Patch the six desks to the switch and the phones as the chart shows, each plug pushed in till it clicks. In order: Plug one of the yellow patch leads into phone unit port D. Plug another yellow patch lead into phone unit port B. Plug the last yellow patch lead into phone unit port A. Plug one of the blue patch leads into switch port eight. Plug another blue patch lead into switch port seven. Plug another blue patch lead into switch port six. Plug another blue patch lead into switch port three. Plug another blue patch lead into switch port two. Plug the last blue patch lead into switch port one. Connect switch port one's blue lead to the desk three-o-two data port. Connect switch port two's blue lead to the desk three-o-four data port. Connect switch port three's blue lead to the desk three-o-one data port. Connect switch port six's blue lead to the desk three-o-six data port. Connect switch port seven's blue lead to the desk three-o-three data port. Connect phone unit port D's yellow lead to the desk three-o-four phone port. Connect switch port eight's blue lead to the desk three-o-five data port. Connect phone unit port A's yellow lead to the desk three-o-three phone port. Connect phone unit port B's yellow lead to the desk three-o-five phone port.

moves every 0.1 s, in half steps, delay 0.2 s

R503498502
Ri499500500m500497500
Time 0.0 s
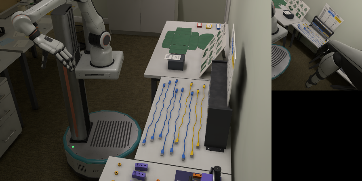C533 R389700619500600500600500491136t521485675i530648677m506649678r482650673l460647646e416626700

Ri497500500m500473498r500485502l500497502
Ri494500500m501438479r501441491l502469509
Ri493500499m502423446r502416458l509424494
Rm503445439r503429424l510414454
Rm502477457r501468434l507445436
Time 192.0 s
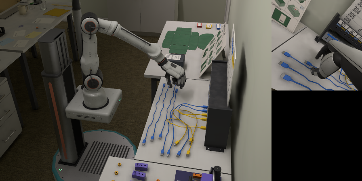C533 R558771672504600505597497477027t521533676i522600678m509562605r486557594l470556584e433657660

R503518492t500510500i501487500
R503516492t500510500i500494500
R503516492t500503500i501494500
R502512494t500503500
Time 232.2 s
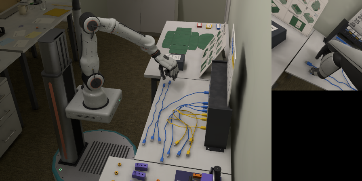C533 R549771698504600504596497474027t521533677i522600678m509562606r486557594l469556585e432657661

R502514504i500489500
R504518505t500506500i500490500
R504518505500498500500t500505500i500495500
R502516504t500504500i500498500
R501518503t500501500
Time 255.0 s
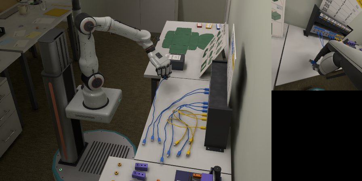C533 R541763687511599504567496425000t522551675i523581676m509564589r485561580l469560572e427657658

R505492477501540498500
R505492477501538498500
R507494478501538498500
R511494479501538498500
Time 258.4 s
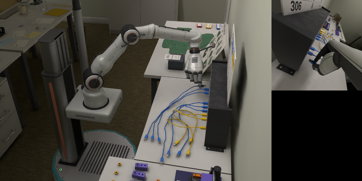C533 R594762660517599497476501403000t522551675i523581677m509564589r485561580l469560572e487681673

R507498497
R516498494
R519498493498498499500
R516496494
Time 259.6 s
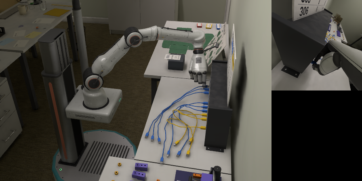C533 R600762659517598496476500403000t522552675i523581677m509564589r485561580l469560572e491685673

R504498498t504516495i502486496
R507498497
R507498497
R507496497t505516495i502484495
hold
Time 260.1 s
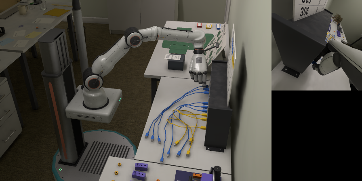C533 R600762659517598496476500403000t521552675i523582677m509564589r485561580l469560572e492686673

R505498496
hold
hold
R499498497
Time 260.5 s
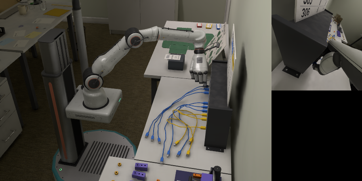C533 R601762659517598496476500403000t521552675i523582678m509564589r485561580l469560572e492687673

Rt504512496i502488496
R499498497t501504499i500496499
Rt500499500i500501500
Rt500499500i500501500
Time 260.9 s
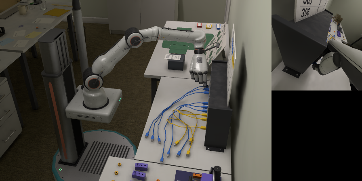C533 R601762659517598496477500403000t521552675i523582678m509564589r485561580l469560572e492686673

Rt500498500i500502500
hold
hold
R494500498499500494500
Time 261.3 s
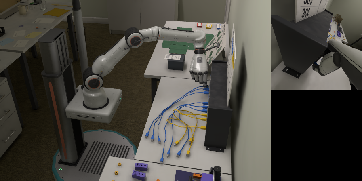C533 R601762658517598496477500403003t521549676i523583678m509564589r485561580l469560572e492686673

R490500501496500488500i499502500
R482502503494502480500i499503500
R479502503493502474500r501500500l499500500
R477502502494500472500
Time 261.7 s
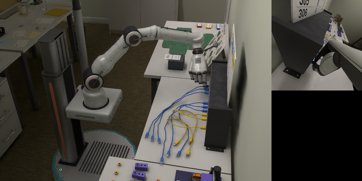C533 R600762659524597494476500403003t521549676i523583677m509564589r485561580l469560572e490684673

R478502505494500472500t501500501i500500501m499498516r501496514l501496512
R482502505495500478500t500502501i500498501
R487500501496500483500i500496500r499498511l502497510
Rt500504500i500494500m500501504
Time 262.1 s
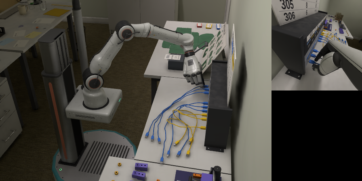C533 R597763660543590489476500403004t521549676i522586678m509561597r487557587l469556579e480675673

Rt500505500i500494500
Ri501495500
R498498499t500504500i500499499
Rt501502499i501495498
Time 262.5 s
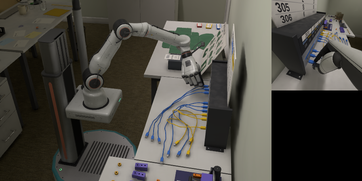C533 R597763659547587488476500403000t521554677i523580679m509562605r486557594l470555585e477673673

Rt501508497i502488496m500500497r500501498l501501498
Rt502514495i503482495m500499495r500500496l501501496
Rt502517494i504480493r500500496
Rt502514496i503484495m500500495r500500496l501501496
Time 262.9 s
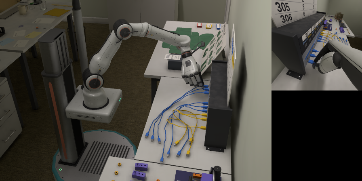C533 R597763660547587488476500403000t521555676i523578678m509562604r486557593l470556584e477673673

Rt502518494i503482493m500500495r500500496l501501496
R503496499t501520493i502480492r500501496
R506496499i503479492m500500496r500501496l500501497
R508496498m500500496r500501496l500501497
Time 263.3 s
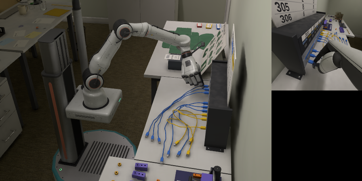C533 R596763659547587488476500403000t522555676i524577678m509562597r486557587l470557578e477673673

R511496498m500500496r500501496l500501497
R514496497m500500496r500501496l500501497
R518498497
R520498498t503520493m500501497r499502498l500501498
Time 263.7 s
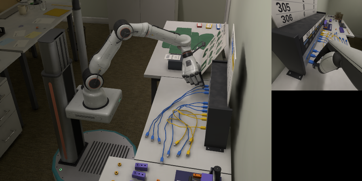C533 R597763659547588488476500403000t520555676i523577679m509562593r486558582l469558575e478674674

R520498498
R518498497m500502498r499502499
hold
hold
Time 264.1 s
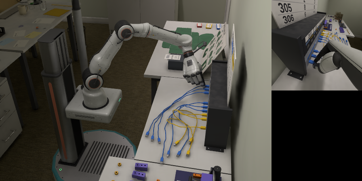C533 R598762659546588488475500403000t520556676i523578679m509563589r486560580l469560572e479675674

R504498498
R498498496
R497498498t503513495i503486494m500500503r500499502l501499502
Rt501502499i500498498m500498509r500499505l501497507
Rt501494500i499507499m500496512r500499509l502495509
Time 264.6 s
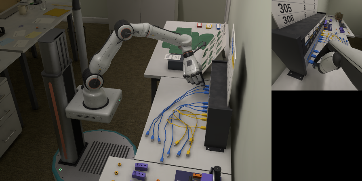C533 R598762659547588488476500403000t521555676i523577679m509564589r485561580l469560572e478674674

R499498497t500493501i498508500m500498511r500498507l501497509
Rt500492500i499508500m500500507r500499503
Rt500496500i499504500m500500503r500500503
Rt500499500i500501500m500500502r500500503l500500502
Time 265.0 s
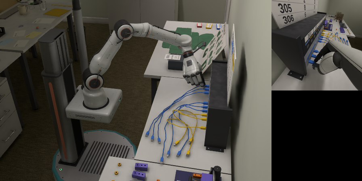C533 R598762659547587488476500403000t522551676i523582677m509561601r486559588l470555581e478674673

hold
Rt500501500r500500502
Rr500499502
hold
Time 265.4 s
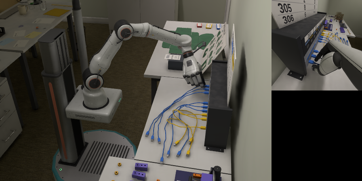C533 R598763659547587488476500403005t521547677i522586678m509561605r486558592l469555585e478674673

hold
R490482501
R476464504t500496500i499504500
R456444510t500491500i499509500
R439436514t500486500i499514500
R433424517
